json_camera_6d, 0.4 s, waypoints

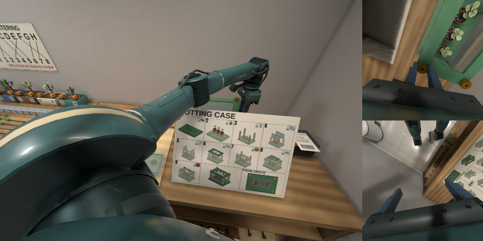R 315 127 95, 0 78 62, -61 -49 62, 110. L 291 -42 654, 0 78 63, -5 -63 78, 25. Base. Head 53 38. Camera 542, 0 -78 -62
{"right": {"position": [0.315, 0.127, 0.095], "rotation": [-0.796, 0.376, -0.474, -0.606, -0.495, 0.623], "gripper": 0.110}, "left": {"position": [0.291, -0.042, 0.654], "rotation": [-0.999, 0.032, -0.039, -0.051, -0.625, 0.779], "gripper": 0.025}, "base": [0.000, 0.000, 0.000], "head": [0.920, 0.671]}

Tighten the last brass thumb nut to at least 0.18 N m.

{"right": {"position": [0.315, 0.127, 0.095], "rotation": [-0.796, 0.376, -0.475, -0.606, -0.495, 0.623], "gripper": 0.110}, "left": {"position": [0.291, -0.043, 0.654], "rotation": [-0.669, -0.463, 0.581, 0.743, -0.419, 0.522], "gripper": 0.000}, "base": [0.000, 0.000, -0.001], "head": [0.919, 0.670]}
